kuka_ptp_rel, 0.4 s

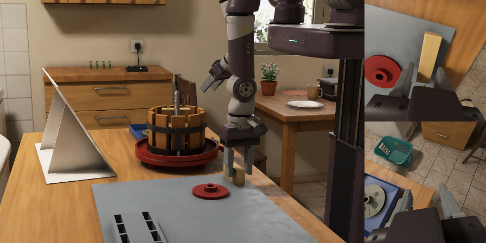R joints 55 34 68 100 0 -65 0, 248 -457 163, 40 -56 -73, -82 -58 0, 54. L joints 6 56 47 81 -6 -3 -84, 358 218 49, 0 -1 -100, -100 -9 1, 46. Torso joints 960. Base. Camera 782 1371 465, -22 -95 -23, -97 23 1

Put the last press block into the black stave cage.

L: PTP_REL {A1 -0.01, A2 0.10, A3 -0.01, A4 -0.12, A5 0.22, A6 0.08, A7 -0.22}
